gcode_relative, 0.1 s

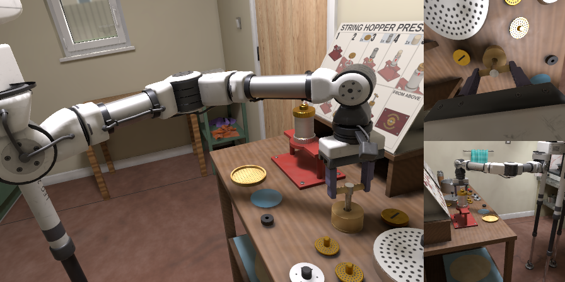R 854 21 94, 1 1 -100, -100 -7 -1, 63. Base. Camera 593 -474 467, -2 92 -40, 99 -5 -15

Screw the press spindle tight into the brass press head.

G91 G1 X-0.1 Y0.2 Z13.2 A0.0 B0.0 C0.0 S53.4
